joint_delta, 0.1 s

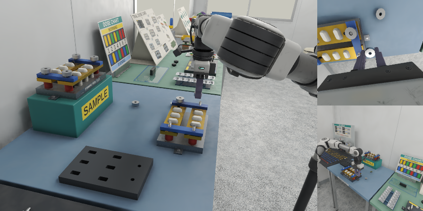R joints -44 108 82 128 71 85 -84, 581 -143 89, 0 -1 -100, 1 -100 1, 27. Torso joints 595. Base. Camera 596 683 429, 13 -89 -44, -99 -16 4

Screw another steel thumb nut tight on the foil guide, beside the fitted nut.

R478506477505484516266473 B500500500
